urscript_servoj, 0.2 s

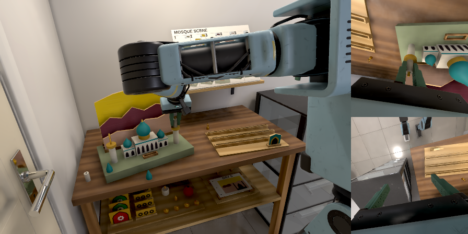R joints 100 38 -82 125 -86 97 -93, 341 -132 279, 0 0 -100, 0 100 0, 110. L joints 88 82 -97 114 -112 56 -146, 420 434 136, 34 -3 -94, 8 100 0, 16. Torso joints 505. Base. Camera -337 633 513, 88 -23 -41, -28 -96 -5
servoj([1.7480, 0.6673, -1.4293, 2.1834, -1.4977, 1.6867, -1.6211]) # right
rq_move(0) # right
servoj([1.5295, 1.4282, -1.6907, 1.9881, -1.9477, 0.9700, -2.5474]) # left
rq_move(218) # left
set_torso([0.505])
set_base([0.000, 0.000, 0.0000])

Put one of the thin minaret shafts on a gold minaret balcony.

servoj([1.5299, 1.4284, -1.6907, 1.9895, -1.9497, 0.9713, -2.5411]) # left
rq_move(254) # left
set_base([0.000, 0.000, -0.0001])
